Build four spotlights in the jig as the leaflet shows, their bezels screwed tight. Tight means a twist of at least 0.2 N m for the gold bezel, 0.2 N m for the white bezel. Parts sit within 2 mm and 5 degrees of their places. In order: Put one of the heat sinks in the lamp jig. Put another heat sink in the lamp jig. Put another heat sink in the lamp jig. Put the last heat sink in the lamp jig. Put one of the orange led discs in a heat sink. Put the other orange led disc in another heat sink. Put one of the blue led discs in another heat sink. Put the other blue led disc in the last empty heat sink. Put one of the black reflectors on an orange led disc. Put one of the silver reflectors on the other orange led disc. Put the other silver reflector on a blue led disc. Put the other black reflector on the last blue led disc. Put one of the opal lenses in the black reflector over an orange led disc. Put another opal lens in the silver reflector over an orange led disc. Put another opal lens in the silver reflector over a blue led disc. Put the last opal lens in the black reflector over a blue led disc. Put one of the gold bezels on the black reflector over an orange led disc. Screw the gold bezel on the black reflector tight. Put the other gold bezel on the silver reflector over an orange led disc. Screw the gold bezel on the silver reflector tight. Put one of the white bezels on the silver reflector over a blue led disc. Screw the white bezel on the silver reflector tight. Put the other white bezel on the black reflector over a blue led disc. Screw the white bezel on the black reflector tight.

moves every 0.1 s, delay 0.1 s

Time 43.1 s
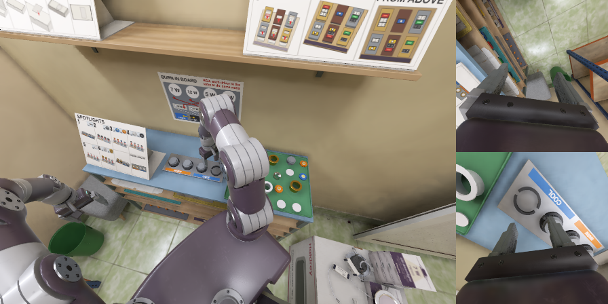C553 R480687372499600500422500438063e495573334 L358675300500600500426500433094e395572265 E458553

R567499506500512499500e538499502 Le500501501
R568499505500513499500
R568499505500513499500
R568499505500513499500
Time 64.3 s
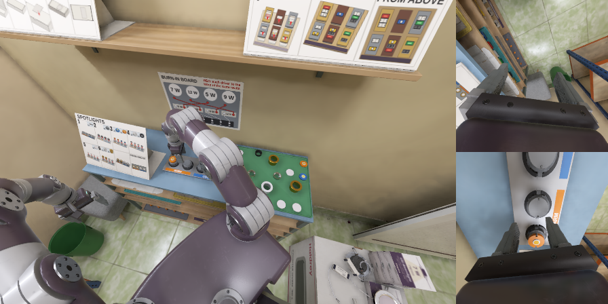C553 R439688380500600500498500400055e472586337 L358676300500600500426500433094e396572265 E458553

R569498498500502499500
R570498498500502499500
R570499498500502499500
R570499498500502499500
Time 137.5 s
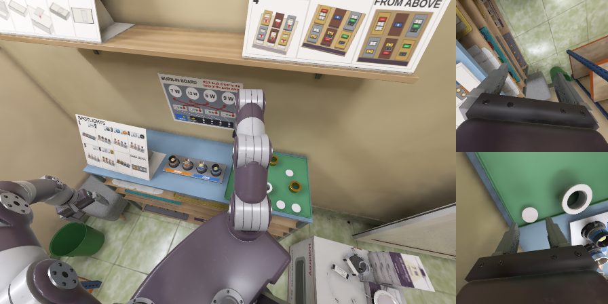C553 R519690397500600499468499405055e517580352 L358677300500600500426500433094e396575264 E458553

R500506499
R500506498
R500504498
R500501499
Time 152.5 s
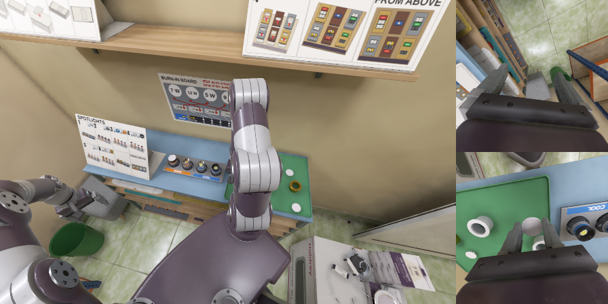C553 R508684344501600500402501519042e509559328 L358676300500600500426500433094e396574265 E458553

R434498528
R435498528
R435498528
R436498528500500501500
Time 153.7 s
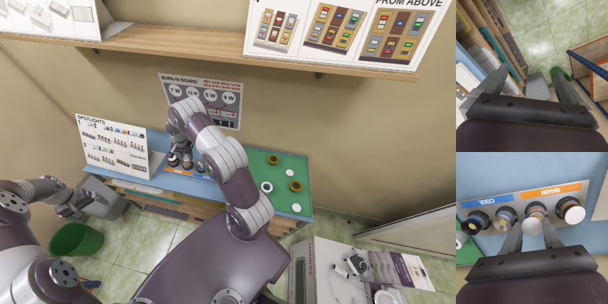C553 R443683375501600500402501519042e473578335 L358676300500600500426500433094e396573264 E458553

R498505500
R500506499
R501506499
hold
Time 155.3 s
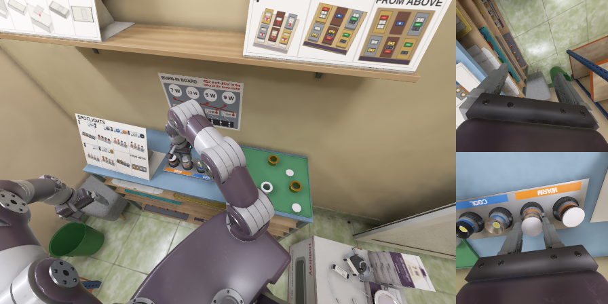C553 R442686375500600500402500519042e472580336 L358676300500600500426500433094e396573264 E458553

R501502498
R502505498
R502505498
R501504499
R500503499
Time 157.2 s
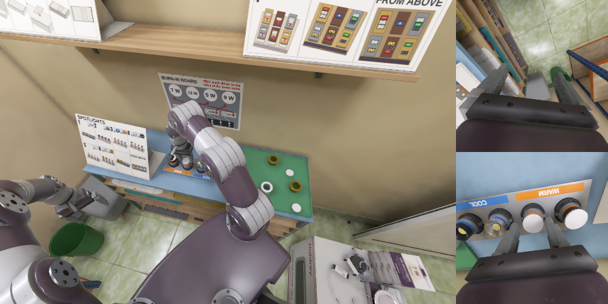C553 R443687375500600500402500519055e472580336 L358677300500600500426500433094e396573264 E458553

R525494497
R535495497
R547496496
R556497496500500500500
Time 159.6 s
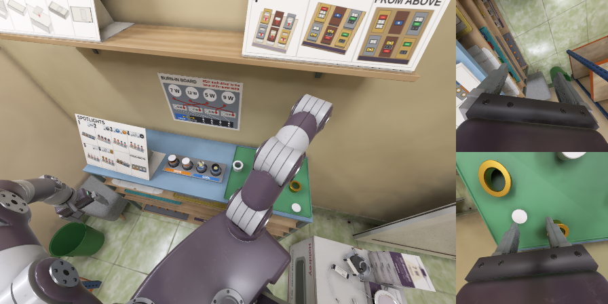C553 R582686363499600500402499518055e555573331 L358676301500600500426500433094e395574265 E458553

R512507499
R507508499
R503508499
R501507499
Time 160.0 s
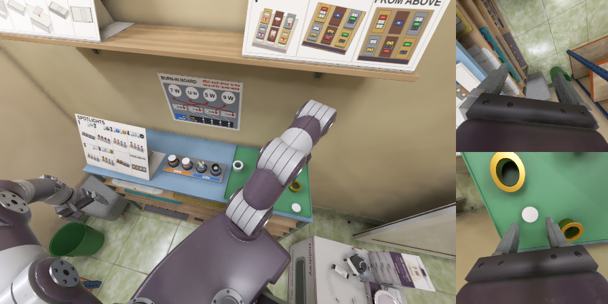C553 R588690363499600500402499518055e559578332 L358676301500600500426500433094e395574265 E458553

R500505499
R500503499
hold
hold
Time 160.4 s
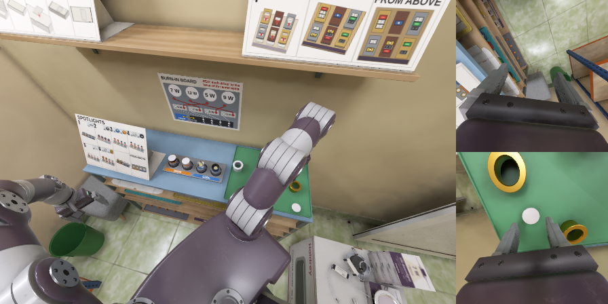C553 R588692363500600500402500518055e560579332 L358676301500600500426500433094e395574265 E458553

hold
hold
hold
R499499498
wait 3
R500503498
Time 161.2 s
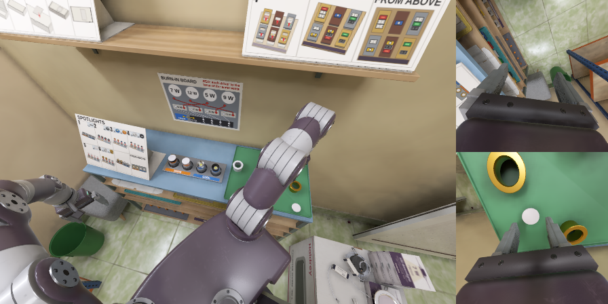C553 R588692363500600500402500518055e560579332 L358676301500600500426500433094e395574265 E458553

R501509497
R501515497
R501518497
R500517498
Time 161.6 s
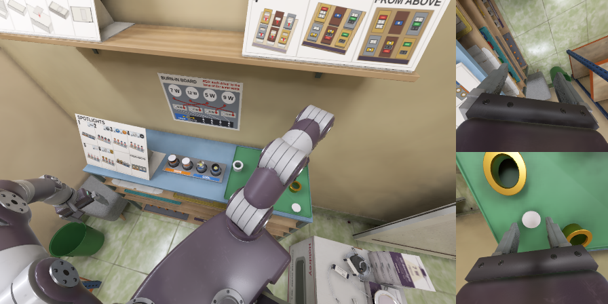C553 R589697362499600500402500518055e561582333 L358676301500600500426500433094e395574265 E458553

R500515498
R500510499
R500506498500500499481
hold
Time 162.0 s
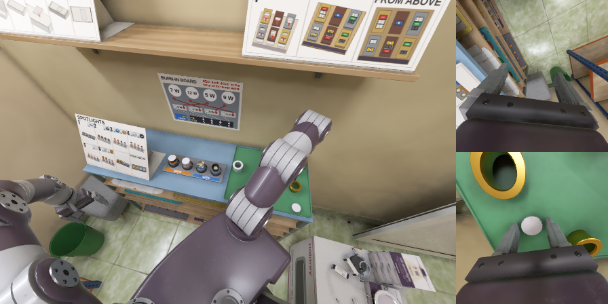C553 R589703362500600500402500518055e562587334 L358676300500600500426500433094e395574265 E458553

hold
hold
R500498499
R500492499
R499483499
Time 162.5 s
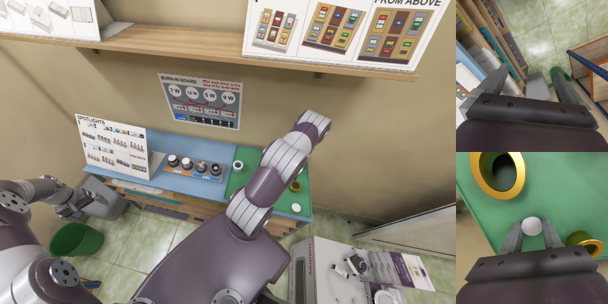C553 R589703362500600500402500518041e562588334 L358676300500600500426500433094e395574265 E458553

R494473499
R487466500
R477467500
R467473501500500501500
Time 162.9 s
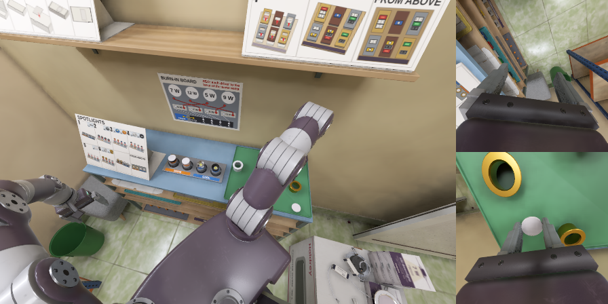C553 R585691362501600500402501518041e558579333 L357676300500600500426500433094e395574265 E458553

R455481501
R447487502
R441492502
R437496502
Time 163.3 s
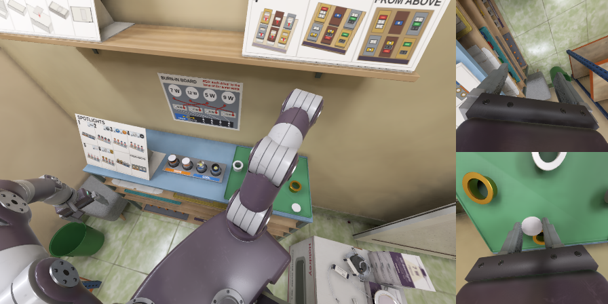C553 R566684364501600500402501518041e547569332 L358676301500600500426500433094e395574265 E458553

R435497502
R435497502
R435498501
R435498501500500501500
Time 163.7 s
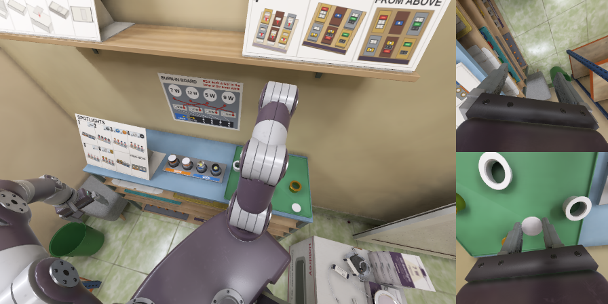C553 R539683365501600500402501519041e532565335 L358676301500600500426500433094e395574265 E458553

R435497502
R435497503
R435497502
R435498502
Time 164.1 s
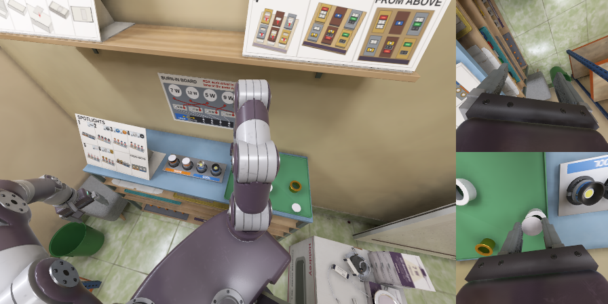C553 R509682367501600500402501519041e510563336 L358676300500600500426500433094e396573265 E458553

R435498503
R436497503
R439497502
R443498502
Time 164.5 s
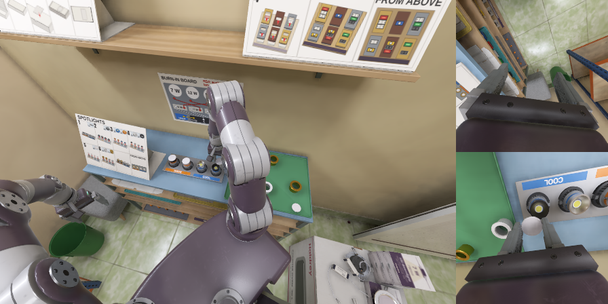C553 R483682369501600500402501519041e495565335 L358676300500600500426500433094e396573265 E458553

R452499502
R461500502500500501500
R471501501
R480503500
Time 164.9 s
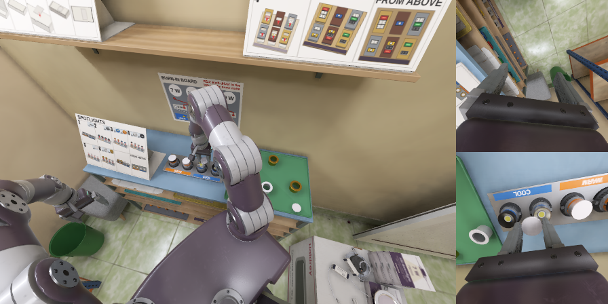C553 R467682370501600500402501519041e487567334 L358676300500600500426500433094e396573265 E458553

R488503500
R494504500
R498506500
R500507499
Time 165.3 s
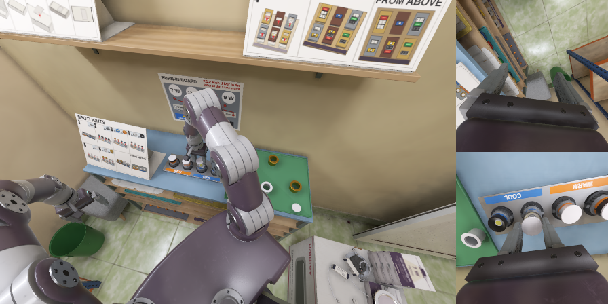C553 R463684370500600500402500519041e483570335 L358676300500600500426500433094e396573265 E458553

R501505499
R501502499
hold
hold
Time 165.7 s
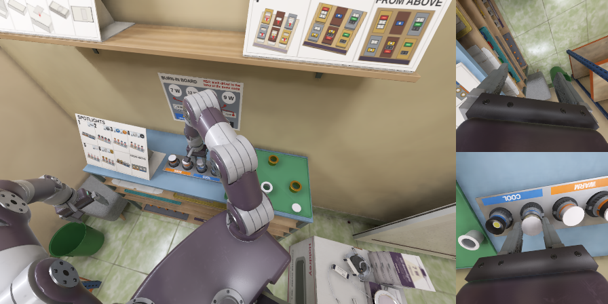C553 R463686370500600500402500519041e483571335 L358676300500600500426500433094e396573265 E458553

hold
R501503500
R501507500
R501508499
R501506499
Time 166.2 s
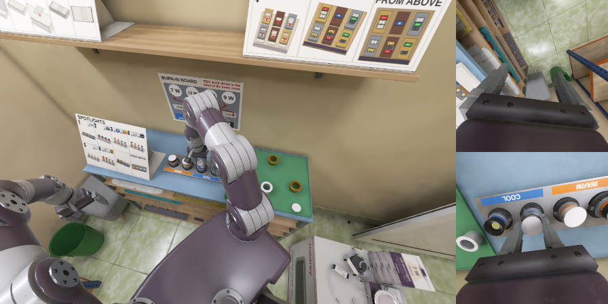C553 R463688370500600500402500519041e483573336 L358676300500600500426500433094e396573265 E458553

R500504499
R500503499
hold
R501500499
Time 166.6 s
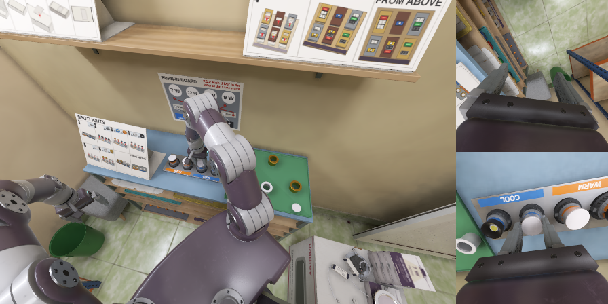C553 R463690370500600500402500519041e482574337 L358676300500600500426500433094e396573265 E458553

hold
hold
R501499499
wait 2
R501499499500500500515
R500499499500500500514
hold
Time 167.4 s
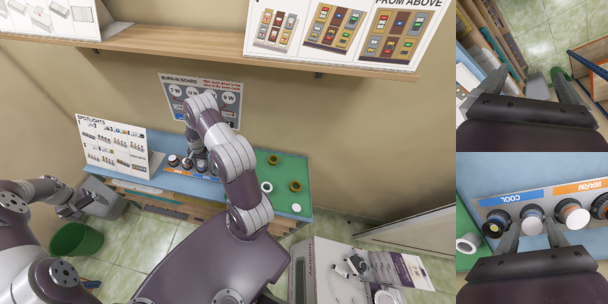C553 R463690370500600500402500519055e482574337 L358676300500600500426500433094e396573264 E458553

hold
R501498500
R501494500
R502490499
R506489496
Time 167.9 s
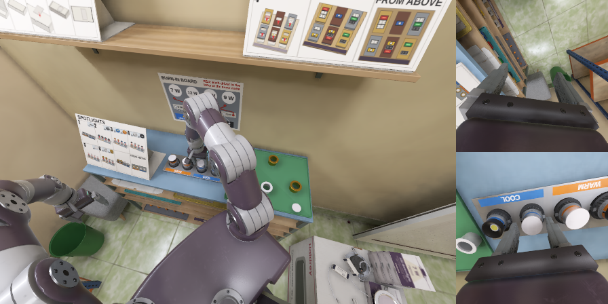C553 R463689370500600500402500519055e482574336 L358676300500600500426500433094e396573264 E458553

R513491493
R523494489
R533496485
R543497480
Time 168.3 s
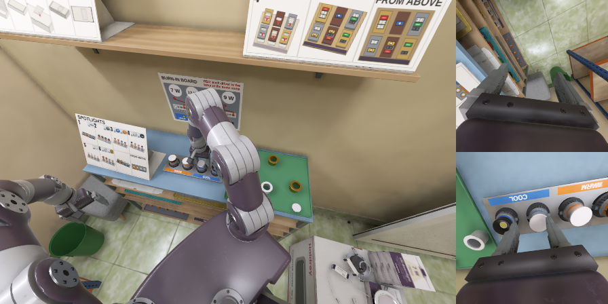C553 R468685368500600500402500519055e486569335 L358677300500600500426500433094e396573265 E458553

R552498476
R559498473
R562499471
R563500470
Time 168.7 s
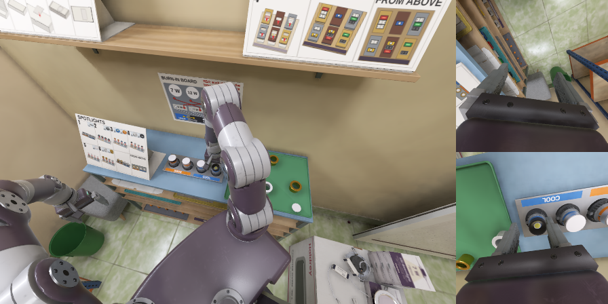C553 R492685357499600500402499518055e501562331 L358676300500600500426500433094e396573265 E458553

R563500470
R563500471
R563500471
R563500470
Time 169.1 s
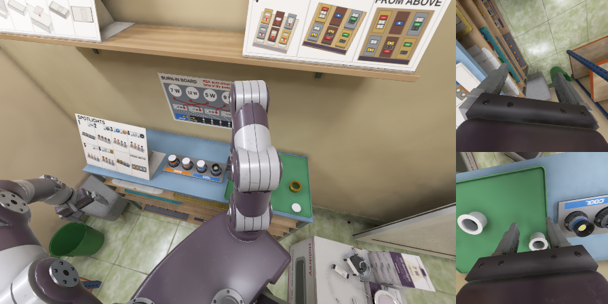C553 R514685346499600500402499518055e515560329 L358676300500600500426500433094e396574265 E458553

R563499470
R563499471e547500477 Le500499500
R564499472e546502472
R564498472500499500500e544502470
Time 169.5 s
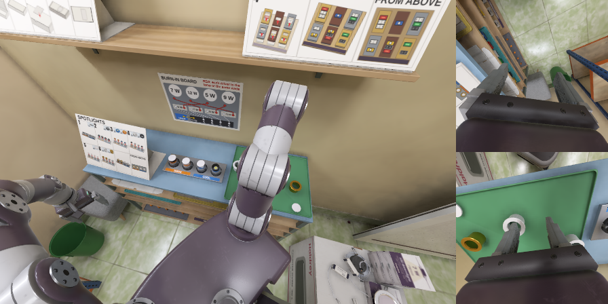C553 R540685334500600500402500519055e535559324 L358676301500600500426500433094e395573265 E458553

R563498472e539503469
R561499473
R557500473
R549501477
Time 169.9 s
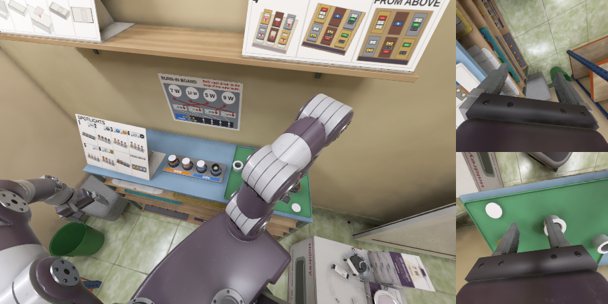C553 R565685323499600501402499518055e552561312 L358677301500600500426500433094e395574265 E458553

R540502481
R529504486
R520505490
R512506494
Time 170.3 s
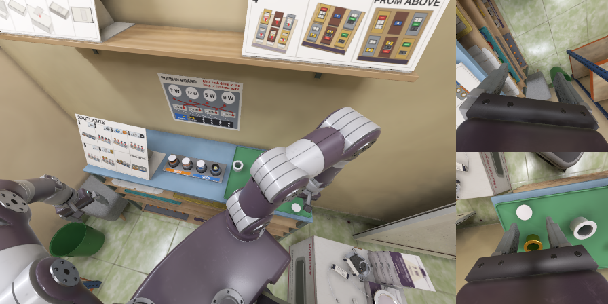C553 R582687315499600500402499518055e561564305 L358676301500600500426500433094e395574265 E458553

R506506497
R503507498
R501507499
R500505499
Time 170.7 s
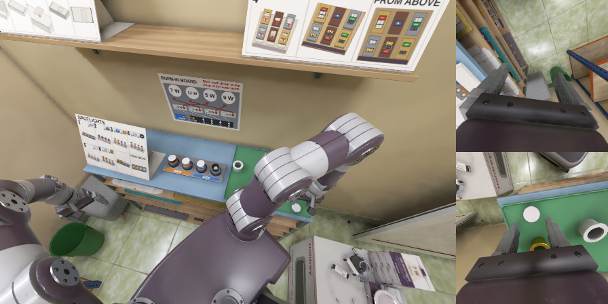C553 R585690313500600500402500518055e564567305 L358677301500600500426500433094e395574265 E458553

R500502499
R500501499
hold
hold
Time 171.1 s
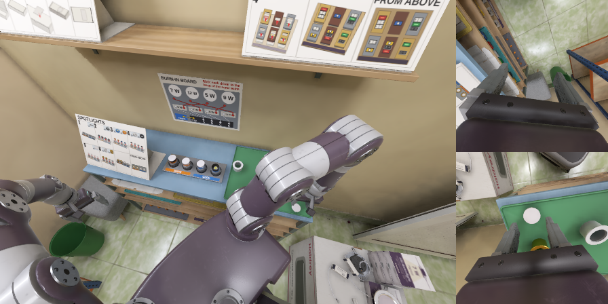C553 R585691313500600499402500518055e565568305 L358677301500600500426500433094e395574265 E458553

hold
R500504499
R500510498
R500516497501500500500
R499519497
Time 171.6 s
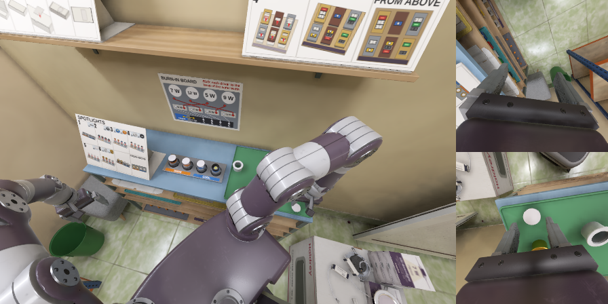C553 R585694313500600499402500518055e566570305 L358677301500600500426500433094e395574265 E458553

R499519498
R500515499
R500510499
R500506499500500500481
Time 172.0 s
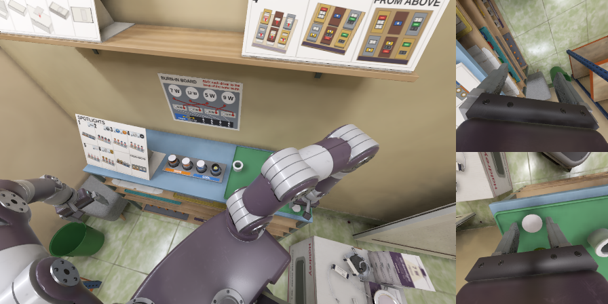C553 R585702313500600500402500518055e570577307 L358676301500600500426500433094e395574265 E458553

hold
hold
hold
R500499499
R500493499
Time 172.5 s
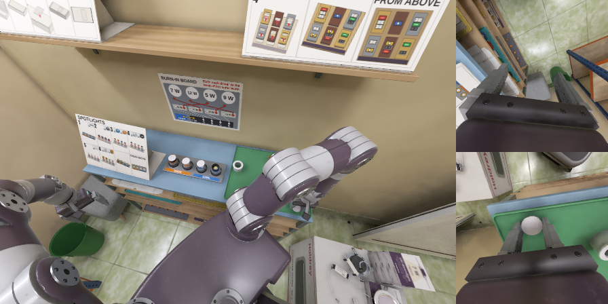C553 R585703313500600500402500518042e571578307 L358677301500600500426500433094e395574265 E458553

R499484500
R494474502
R488467505
R479468510
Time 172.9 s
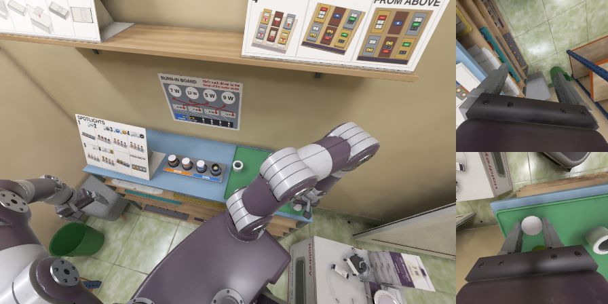C553 R584695313500600500402500518042e565569306 L357676301500600500426500433094e395574265 E458553

R469474514
R459482520
R452487524
R446492526500500501500
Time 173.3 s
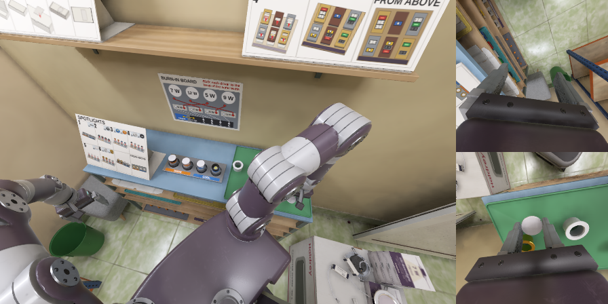C553 R570686321501600500402501518042e553561312 L358677301500600500426500433094e395574265 E458553

R443496528
R441497529
R441497529
R441497529
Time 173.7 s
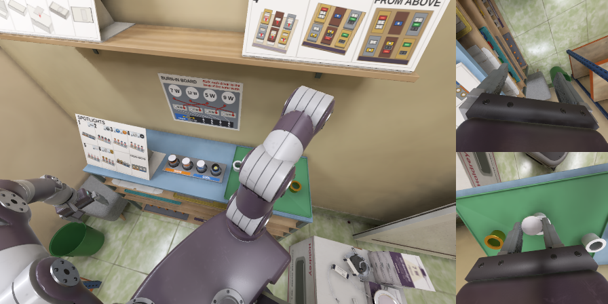C553 R550684331501600500402501519042e541559320 L358677301500600500426500433094e395574265 E458553

R441497529e454500516 Le500499500
R441496529e453500512
R441496529e455502509
R440497530501500501500e457503509
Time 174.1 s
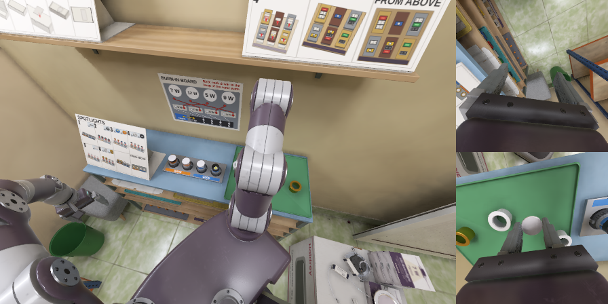C553 R526684343501600500402501519042e522559328 L358677301500600500426500433094e395573265 E458553

R441497530e460506507
R443497528
R448498525
R456498521
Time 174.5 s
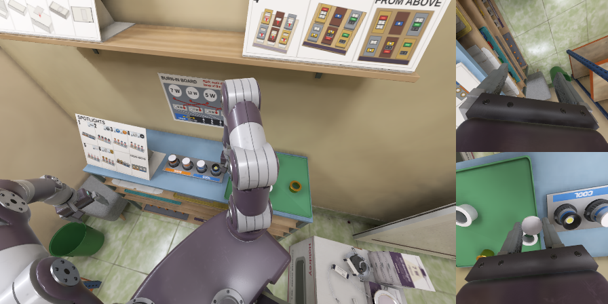C553 R502682356501600500402501519042e506560331 L358677300500600500426500433094e396573265 E458553

R464499517
R473501512500500501500
R481503509
R489504505
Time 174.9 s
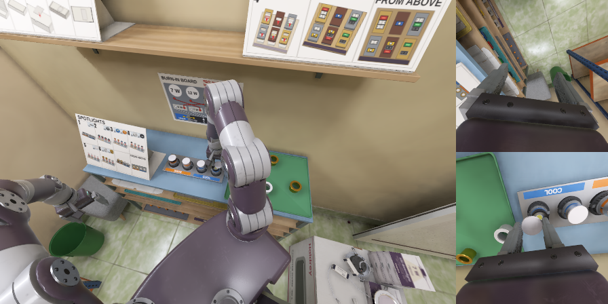C553 R486682364501600500402501519042e496564334 L358677300500600500426500433094e396573265 E458553

R495504502
R499505501
R500507499
R500506499
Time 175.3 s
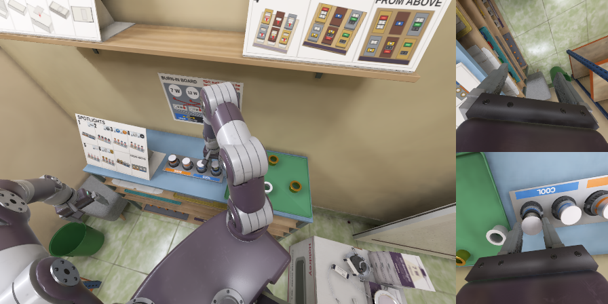C553 R484685366500600500402500518042e494566335 L358677300500600500426500433094e396573265 E458553

hold
R501500499
hold
hold
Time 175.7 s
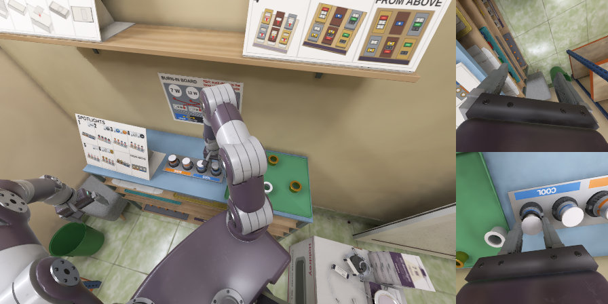C553 R484686365500600500402500519042e494567335 L358677300500600500426500433094e396573265 E458553

hold
R501502499
R501504499
R501505499
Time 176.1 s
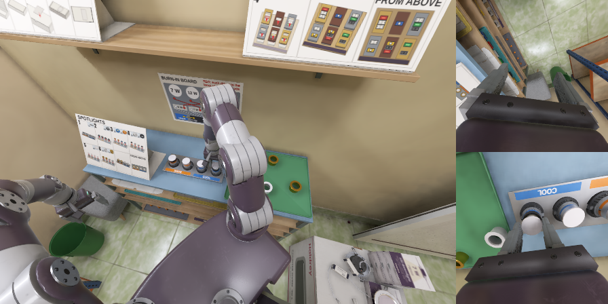C553 R484687365500600500402500519042e494568336 L358677300500600500426500433094e396573265 E458553

R501505499
R501504499
R501502499
R500501499
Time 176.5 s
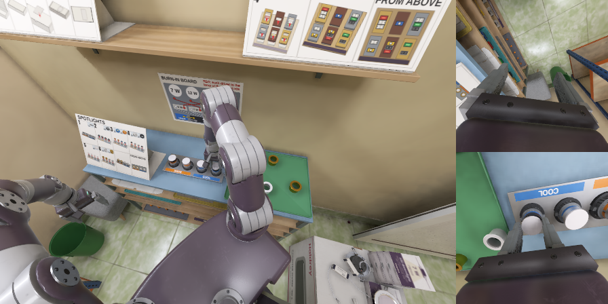C553 R484689365500600500402500519042e494569337 L358677300500600500426500433094e396573265 E458553

R500500499
hold
hold
R501499499500500500514
hold
